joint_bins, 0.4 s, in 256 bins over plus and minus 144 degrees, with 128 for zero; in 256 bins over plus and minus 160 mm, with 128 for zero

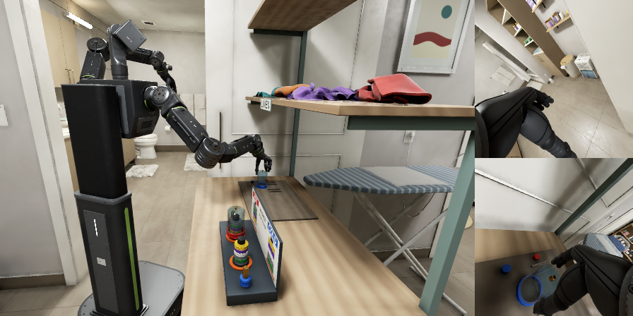R joints -28 46 34 100 40 -59 20, 363 -580 98, 0 0 -100, 85 -53 0, 68, tips 13 -1 105, 19 79 107, 5 81 105, -8 34 55, -18 32 50. L joints 146 23 -116 107 103 -68 77, 473 32 492, 0 0 -100, -100 0 0, 81, tips 13 10 103, 18 -89 104, 3 -90 105, -11 -90 102, -24 -88 86. Torso joints 803. Base. Camera -781 -802 493, 92 29 -27, 31 -95 2

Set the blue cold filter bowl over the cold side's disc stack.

128 128 127 127 128 129 127 195 128 134 128 128 132 128 128 123 128 128 128 128 128 128 128 128 128 128 128 128 128 128 255 128 128 128 128 128 128 128 128 128 128 128 128 128 128 128 128 128 128 128
